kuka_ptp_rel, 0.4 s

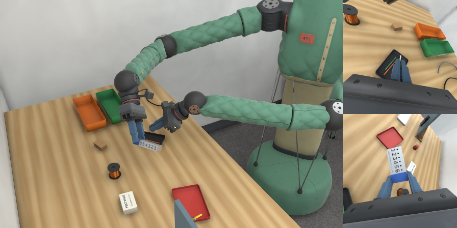R joints 71 52 -60 75 -83 59 -89, 1013 -427 137, 51 51 -69, 79 3 61, 40. L joints 71 -7 -74 66 -114 45 16, 858 -470 67, 28 -74 -61, -83 -50 24, 2. Torso joints 618. Camera 1706 102 839, -71 -41 -57, -48 88 -3

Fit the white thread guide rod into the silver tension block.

R: GRIP(0.0)
L: PTP_REL {A1 -1.25, A2 1.23, A3 3.37, A4 1.83, A5 -2.97, A6 0.92, A7 16.08}
L: GRIP(0.5)
